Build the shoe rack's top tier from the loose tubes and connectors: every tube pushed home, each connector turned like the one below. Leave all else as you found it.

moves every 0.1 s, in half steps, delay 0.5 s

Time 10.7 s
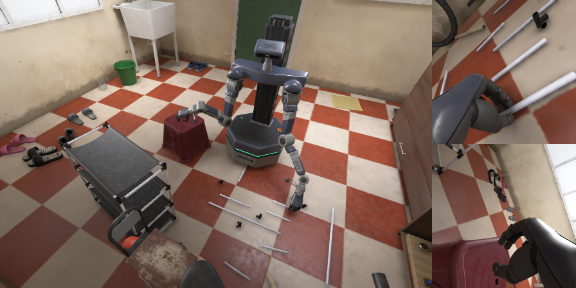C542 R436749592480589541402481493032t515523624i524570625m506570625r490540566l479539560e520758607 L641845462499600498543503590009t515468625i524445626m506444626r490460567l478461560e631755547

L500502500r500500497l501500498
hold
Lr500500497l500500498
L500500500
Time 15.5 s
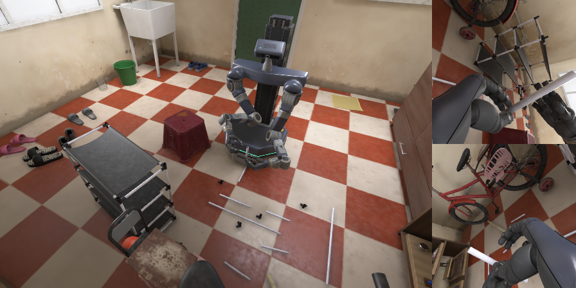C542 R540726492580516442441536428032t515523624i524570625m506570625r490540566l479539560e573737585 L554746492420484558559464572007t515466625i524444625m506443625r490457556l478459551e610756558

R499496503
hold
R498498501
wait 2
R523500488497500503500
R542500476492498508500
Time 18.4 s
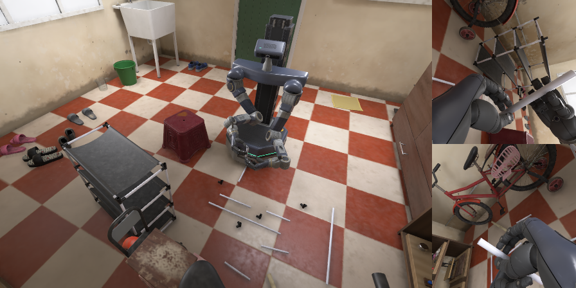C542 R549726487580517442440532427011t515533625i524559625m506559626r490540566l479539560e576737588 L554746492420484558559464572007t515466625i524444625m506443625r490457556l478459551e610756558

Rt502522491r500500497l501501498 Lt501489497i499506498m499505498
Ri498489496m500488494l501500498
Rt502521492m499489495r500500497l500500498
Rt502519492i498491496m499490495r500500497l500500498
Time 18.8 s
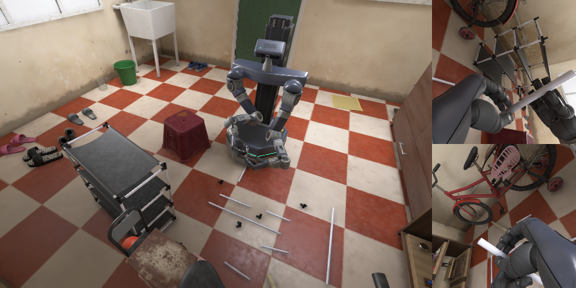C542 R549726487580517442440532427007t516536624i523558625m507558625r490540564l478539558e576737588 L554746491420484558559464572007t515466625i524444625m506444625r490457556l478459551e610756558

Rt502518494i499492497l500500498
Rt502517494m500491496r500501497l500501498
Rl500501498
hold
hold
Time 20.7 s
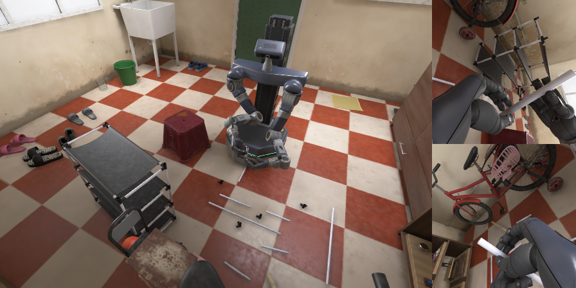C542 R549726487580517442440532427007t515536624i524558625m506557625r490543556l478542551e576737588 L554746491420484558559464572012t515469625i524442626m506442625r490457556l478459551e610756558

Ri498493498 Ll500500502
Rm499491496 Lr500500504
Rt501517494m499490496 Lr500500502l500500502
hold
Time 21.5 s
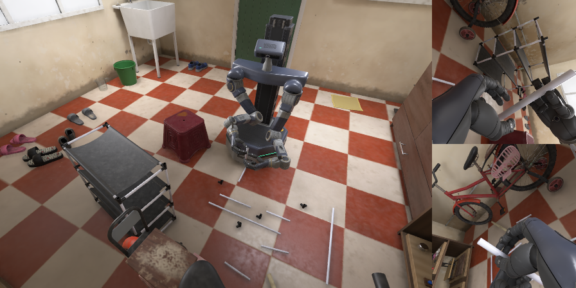C542 R549726487580517442440532427007t515536624i523558625m507557625r490543556l478542551e576737588 L554746492420484558559464572032t515477624i524430626m506430625r490460565l478461557e610756558

Rt501515495m499491496
L499498503
Rm499491496
hold
hold
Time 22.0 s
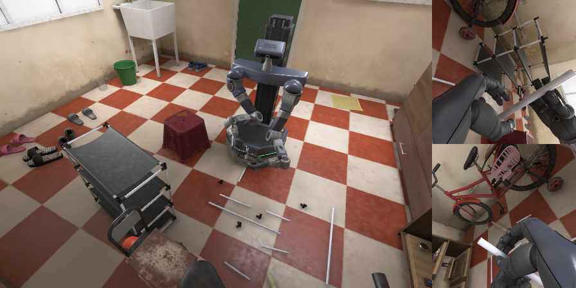C542 R549726487580517442440532427007t515536624i523558625m507557625r490543556l478542551e576737588 L554746492420484558559464572032t515477624i524430626m506430625r490460566l479461559e610756558

L512500493t500501500i500499500m501499500
R499500503 L527504482
R493502503 L548514471499500498500
R485504506500500504500 L568522465495498493500
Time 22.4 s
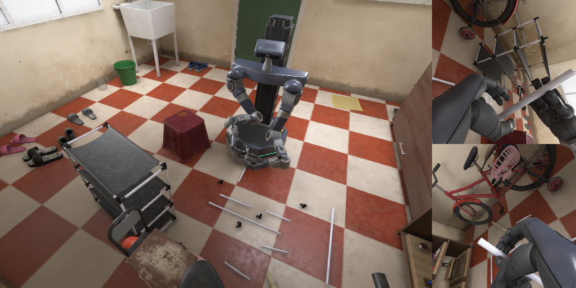C542 R549726487580517442440532427007t515535624i523558625m506557625r490543556l478542551e576737588 L553746492420484558559464572032t515477624i524430626m506430625r490460566l479461559e610757559

R473508509504498514500 L576532470488498483500
R463512511507496525500 L577536476484498472500
R454514515509496531500 L575542481481498467500
R451516517507494532500e472504481 L576544485480498467500
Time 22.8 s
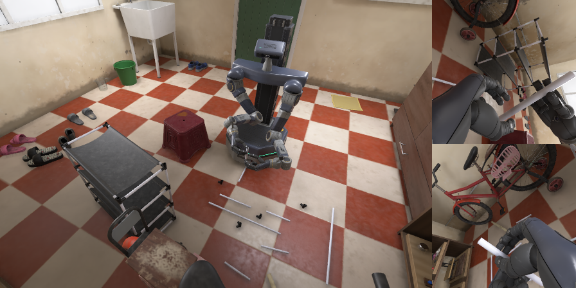C542 R549727487580517442440532427007t515535624i523558625m506557625r490543556l478542551e576737588 L556747490420484558559464572033t515477624i524429626m506429625r490460566l479461559e610756557

R449518518507494532500 L575544487480498467500
R451518517509496531500 L573544488480496467500
R451518517509496531500 L573546488480496467500
R451518517507494532500 L573548488480498469500
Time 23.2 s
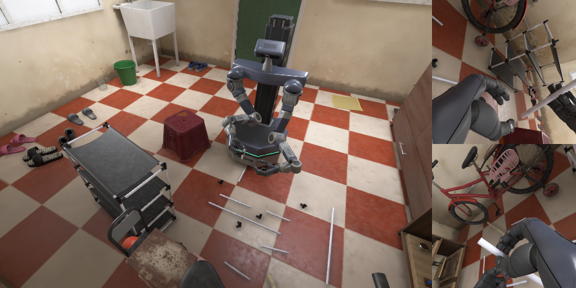C542 R544729488578526444438528426007t515535624i523558625m506557625r490543556l478542551e573739586 L572754483418498557554462575034t515478624i524429626m507429625r490460566l479461559e614754549

R451518517507494532500 L573546488480498469500
R451518517509496531500 L573546488480498467500
R451520517509496531500 L573546488480496467500
R451520517507496532500 L571546489481496467500
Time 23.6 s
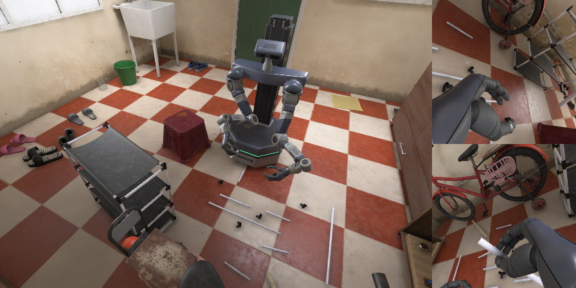C542 R534733491573545448436518425007t515535624i523558625m506557625r490543556l478542551e566740583 L587764480419523554544461581034t515478624i524429626m507429625r490460566l479461559e619754547

R451518517507496532500 L571548489481498467500
R452518516507494532500 L571548489480498467500
R452520516509494531500e481506502 L571548489480496467500
R451520517508496529500e484506503 L571548489480496467500
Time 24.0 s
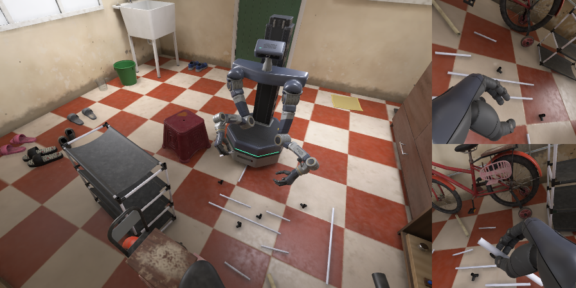C542 R522738495561565454436507424007t515535624i523558625m506557625r490543556l478542551e559742581 L603776477427549547533465588034t515478624i524429626m507429625r490460566l479461559e624755547

R452520516506496530500 L571548489480496467500
R453522518507496532500 L570548490481496467500
R453520518509496531500 L570548490481498467500
R452520516509496531500 L569548488480498467500
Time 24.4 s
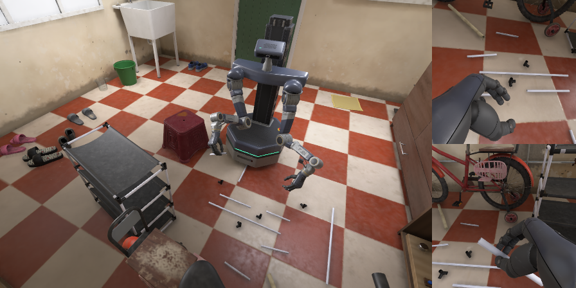C542 R511743498545580460438496422007t515535624i523558625m506557625r490543556l478542551e554745582 L620788474441572537523471593034t515478624i524429626m507429625r490460566l479461559e628756549

R452522516507496532500 L571550489480496467500
R452522516507494532500 L571550489480496467500
R451522517507494532500 L570552490480498467500
R455520517508496529500 L565548490481498471500
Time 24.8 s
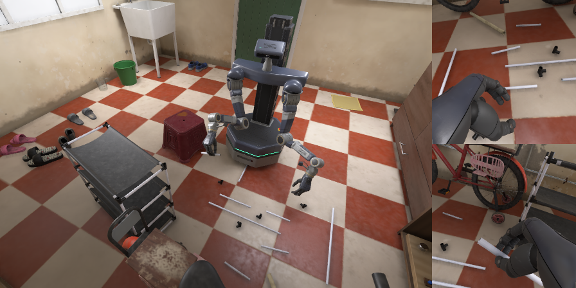C542 R498749503523592468444486419007t515535624i523558625m506557625r490543556l478542551e550747583 L639801471463590523513481597034t515478624i524429626m507429625r490460566l479461559e629757553

R472512512505498517500 L539528494488498481500
R493504503501500506500 L513508499
hold
hold
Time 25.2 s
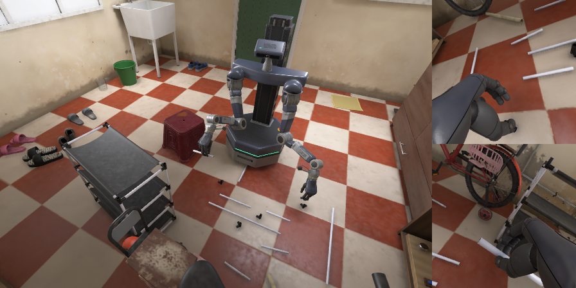C542 R487754506502597474451478415007t515535624i523558625m506557625r490543556l478542551e546750587 L655812468486599508508493599034t515478624i524429626m507429625r490460566l479461559e630759557

hold
hold
hold
Rt500514495i499494498 L499496498
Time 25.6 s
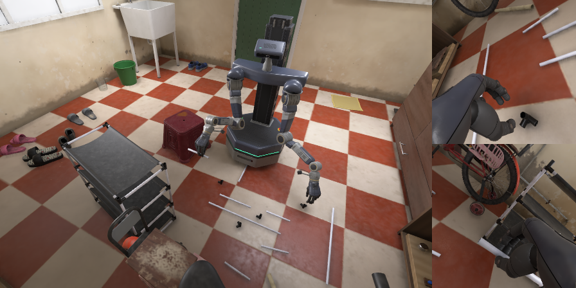C542 R480757508489597478456475414007t515535624i523558625m506557625r490543556l478542551e544752590 L665819467500600500507500600034t515478624i524429626m507429625r490460566l479461559e631759558

hold
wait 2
L498536501
L498570501
L498568501
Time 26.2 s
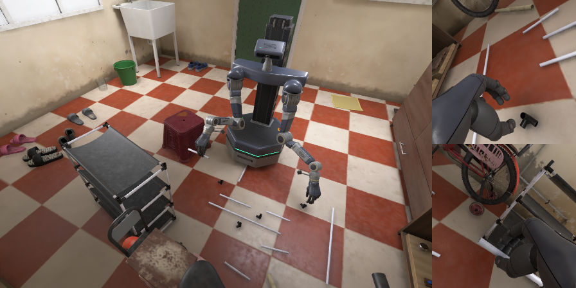C542 R480757508489597477456475414007t515535624i523558625m506557625r490543556l478542551e544752590 L665819466500600499506501600034t515478624i524429626m507429625r490460566l479461559e631759558

L500548500
L500536500
L498530501
L500526500
L500520500
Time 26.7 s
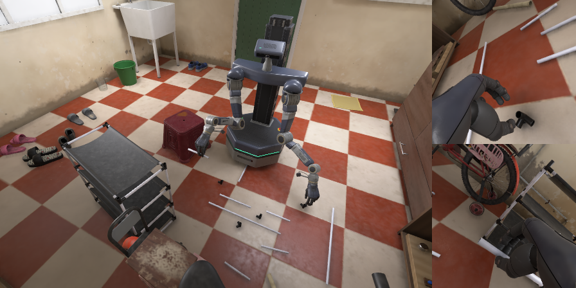C542 R480757508489597477456475414007t515535624i523558625m506557625r490543556l478542551e544752590 L664827466500600500507500600034t515478624i524429626m507429625r490460566l479461559e631759557

L500510500
hold
L500498500
hold
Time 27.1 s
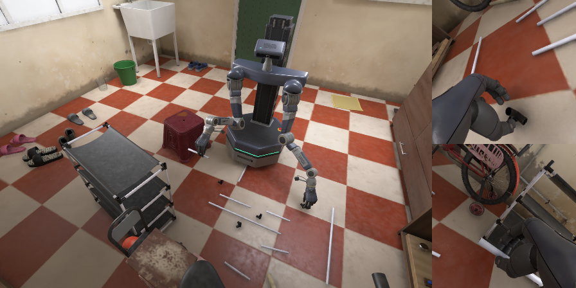C542 R480757508489597477456475414007t515535624i523558625m506557625r490543556l478542551e544752590 L664836466500600500507500600034t515478624i524429626m507429625r490460566l479461559e633758554

Lt500496500i500505500m500504500
Lt500495500i500506500m500505500
Li500506500
Lt500496500i500506500m500505500
Lt500496500i500506500m500505500
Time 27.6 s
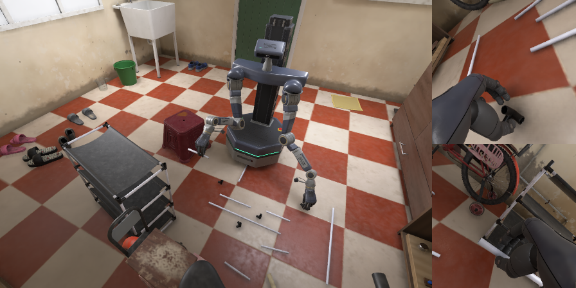C542 R480757508489597477456475414007t515535624i523558625m506557625r490543556l478542551e544752590 L664839466500600500506500600034t515478624i524429626m507429625r490460566l479461559e634757553

Li500506500m500505500
Lt500496500i499506500m500505500
Lt500496500i499506500m500505500
Lt500496500i500507499m500505500
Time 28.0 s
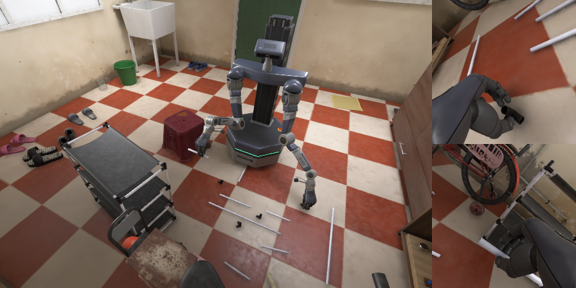C542 R480757508489597477456475414007t515535624i523558625m506557625r490543556l478542551e544752590 L664839466500600500507500600024t515473624i524435626m507434625r490460566l479461559e633757553

Lt500501500i500502499m500505500
Lt501494499i499504499m499502499
Lt502485495i498506498m499505497r500500497l500500498
Lt502477492i498509496m499507495
